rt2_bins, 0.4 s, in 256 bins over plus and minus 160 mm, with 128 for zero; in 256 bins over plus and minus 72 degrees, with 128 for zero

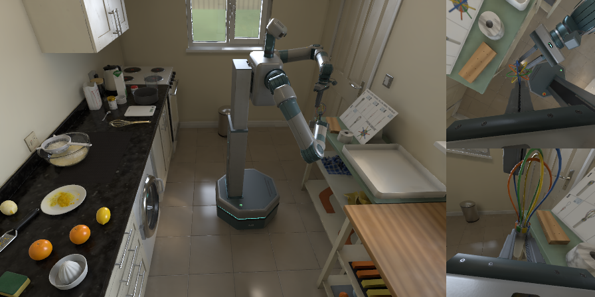R 469 -44 15, 33 84 -43, 93 -36 0, 24. L 446 -21 157, 0 0 -100, -78 -62 0, 2. Base. Camera -370 -1618 950, 7 81 -58, 100 -8 2

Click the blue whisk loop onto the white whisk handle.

0 128 128 128 128 128 128 227 128 128 118 128 128 128 255 128 128 128
